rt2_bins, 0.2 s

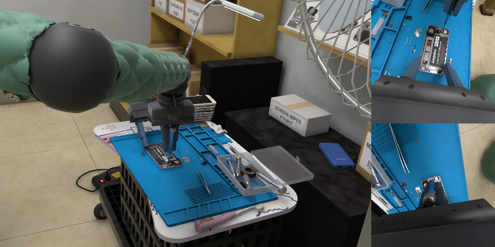R 756 -10 74, 0 0 -100, -98 -20 0, 10. L 729 104 24, 22 -64 -74, -94 -34 1, 57. Base. Camera 645 -1005 618, 14 89 -43, 99 -12 6

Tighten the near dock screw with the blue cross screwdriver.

0 129 128 127 128 128 183 254 128 128 128 128 128 128 124 128 128 128
